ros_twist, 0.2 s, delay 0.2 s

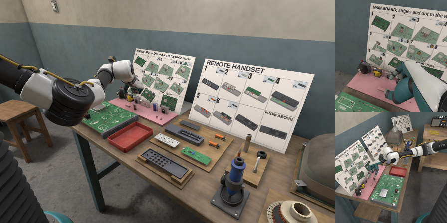R 514 -493 104, 31 40 -86, 79 -61 0, 16, tips 15 25 124, 15 69 126, 6 44 74, -10 40 66, -21 39 60. Base. Camera -355 -707 465, 88 2 -48, 2 -100 0

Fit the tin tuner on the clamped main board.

twist: {linear: {x: 0.014, y: -0.175, z: -0.053}, angular: {x: -0.07, y: 0.05, z: 0.02}}
gripper: {position: 0.016}
thumb: {thumb_x: 0.000, thumb_y: 0.000, thumb_z: 0.000}
index: {index_x: 0.000, index_y: 0.000, index_z: 0.000}
middle: {middle_x: 0.000, middle_y: 0.000, middle_z: 0.000}
ring: {ring_x: 0.000, ring_y: 0.000, ring_z: 0.000}
little: {little_x: 0.000, little_y: 0.000, little_z: 0.000}
cmd_vel: {linear: {x: 0.000, y: 0.000}, angular: {z: 0.00}}
